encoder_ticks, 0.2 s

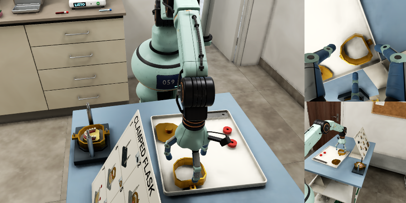R joints 9 53 56 1 64 54, 638 -106 65, -1 0 -100, 45 -89 0, 106, tips 0 -61 147, 53 30 147, -52 30 147. Torso joints 287. Base. Camera 1155 -324 693, -79 17 -59, 21 98 -1
2153,2653,2688,2061,2775,2658,106,0,-61,147,53,30,147,-52,30,147,287,0,0,2048

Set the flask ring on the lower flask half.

2152,2660,2691,2061,2766,2653,106,0,-61,147,53,30,147,-53,31,147,287,0,0,2048
